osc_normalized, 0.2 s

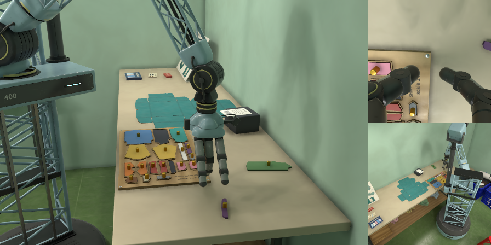R 616 344 58, 0 0 -100, 83 -55 1, 29, tips 0 -27 176, 30 124 158, 0 25 178, -30 120 161. Base. Camera 1325 -372 582, -70 62 -36, 66 75 0

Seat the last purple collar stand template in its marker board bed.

[0.292, -0.125, -0.008, -0.002, 0.004, -0.031, 0.61, 0.000, 0.000, 0.000, 0.000, 0.000, 0.000, 0.000, 0.000, 0.000, 0.000, 0.018, -0.018, 0.000, 0.000, 0.000]
